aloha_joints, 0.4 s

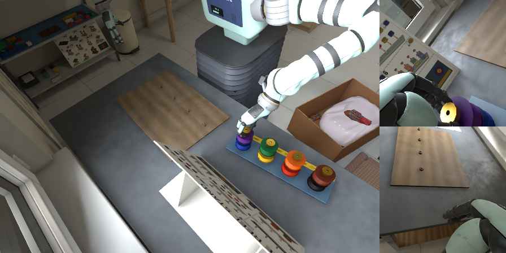R joints 40 94 -24 105 143 -94 12, 423 -366 901, -45 -3 -89, 64 69 -34, 81, tips 13 -10 103, 18 89 104, 3 90 105. L joints 101 113 -111 127 -120 33 -154, 443 384 847, 0 0 -100, -97 24 0, 22, tips 12 -22 104, 21 -57 106, 5 -55 105. Torso joints 161. Base. Camera 873 618 1500, -38 -47 -80, -72 70 -7
[1.758, 1.975, -1.939, 2.218, -2.103, 0.572, -2.685, 0.27, 0.012, -0.022, 0.104, 0.021, -0.057, 0.106, 0.005, -0.055, 0.105, 0.697, 1.640, -0.424, 1.827, 2.504, -1.637, 0.208, 1.00, 0.013, -0.010, 0.103, 0.018, 0.089, 0.104, 0.003, 0.090, 0.105, 0.161, 0.000, 0.000, 0.000]

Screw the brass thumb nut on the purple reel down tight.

[1.793, 1.840, -1.927, 2.361, -2.715, 1.246, -1.786, 0.44, 0.012, -0.015, 0.104, 0.021, -0.064, 0.106, 0.005, -0.063, 0.105, 0.698, 1.640, -0.424, 1.826, 2.505, -1.638, 0.209, 1.00, 0.013, -0.010, 0.103, 0.018, 0.089, 0.104, 0.003, 0.090, 0.105, 0.160, 0.000, 0.000, 0.000]
